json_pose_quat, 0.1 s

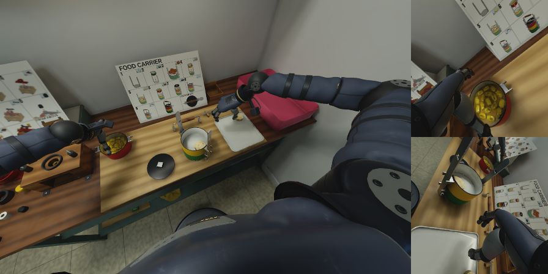R 503 -259 125, 13 -14 -98, 34 94 -9, 63, tips 15 8 124, 24 86 125, 7 86 125, -10 41 65, -22 39 59. L 575 271 96, 0 0 -100, -100 -4 0, 96, tips 15 34 108, 21 -128 109, 4 -128 110, -12 -129 106, -30 -124 85. Head -19 56. Camera 117 -24 616, 53 -18 -83, -33 -95 0
{"right": {"position": [0.503, -0.259, 0.125], "rotation": [0.077, 0.168, 0.981, -0.059], "gripper": 0.063, "thumb": [0.015, 0.008, 0.124], "index": [0.024, 0.086, 0.125], "middle": [0.007, 0.086, 0.125], "ring": [-0.010, 0.041, 0.065], "little": [-0.022, 0.039, 0.059]}, "left": {"position": [0.575, 0.271, 0.096], "rotation": [0.002, 0.720, -0.694, -0.001], "gripper": 0.096, "thumb": [0.015, 0.034, 0.108], "index": [0.021, -0.128, 0.109], "middle": [0.004, -0.128, 0.110], "ring": [-0.012, -0.129, 0.106], "little": [-0.030, -0.124, 0.085]}, "head": [-0.332, 0.976]}

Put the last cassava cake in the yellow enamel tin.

{"right": {"position": [0.520, -0.296, 0.108], "rotation": [0.122, 0.235, 0.963, -0.054], "gripper": 0.064, "index": [0.024, 0.087, 0.125], "ring": [-0.010, 0.040, 0.066], "little": [-0.021, 0.039, 0.059]}}
